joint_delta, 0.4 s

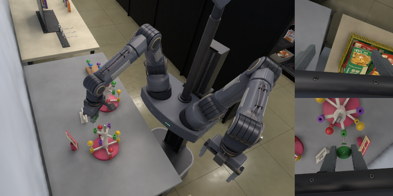R joints -41 46 -42 76 6 69 70, 541 -123 251, 2 -6 -100, 90 43 -1, 27. L joints -8 3 -23 83 -18 89 -16, 380 403 394, 0 0 -100, 0 100 0, 110. Torso joints 554. Base. Camera 857 428 1068, -54 -44 -72, -73 67 13

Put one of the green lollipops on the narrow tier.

R496516501533495451504495 B500500500
